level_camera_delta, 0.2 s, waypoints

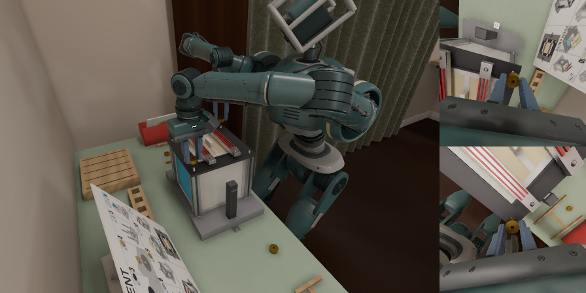R 3 395 821, -1 100 1, -99 -1 11, 25. L -76 395 565, 0 100 0, -85 0 -52, 25. Base. Camera 626, 0 54 84, 100 0 0

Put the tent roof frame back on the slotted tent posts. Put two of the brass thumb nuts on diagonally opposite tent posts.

R500514500500500500491 L501513500500500500491 B500500500
